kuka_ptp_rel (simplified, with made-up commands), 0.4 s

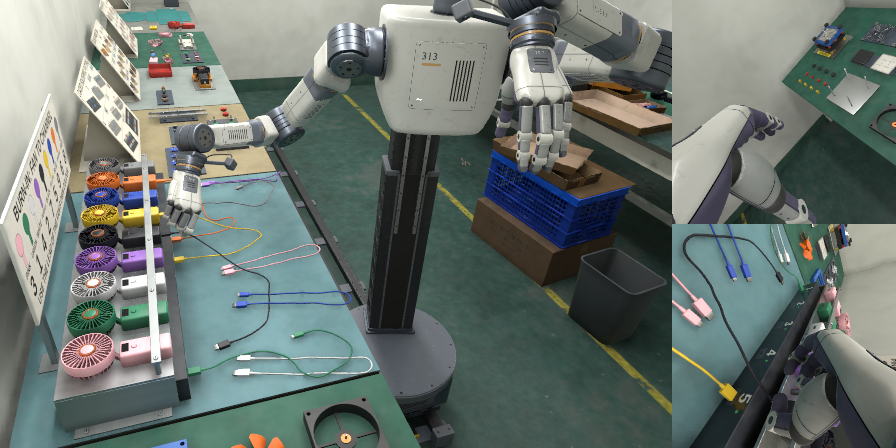R joints -34 25 57 109 61 -65 -69, 270 -620 113, 12 -44 -89, 93 36 -5, 13, tips 18 27 106, 18 66 108, 6 43 74, -10 40 66, -21 39 59. L joints 104 12 -74 81 66 -97 64, 607 -16 498, 0 0 -100, -100 0 0, 96, tips 15 12 123, 21 -106 124, 4 -106 125, -13 -107 122, -28 -104 102. Torso joints 792. Base. Camera 1285 -321 791, -84 6 -54, 4 100 5

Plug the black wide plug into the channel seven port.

R: PTP_REL {A1 6.19, A2 -2.26, A3 -10.99, A4 6.18, A5 -11.60, A6 2.66, A7 5.17}
R: GRIP(12.9)
L: PTP_REL {A1 0.08, A2 -0.18, A3 -0.01, A4 -0.20, A5 0.01, A6 -0.04, A7 -0.04}
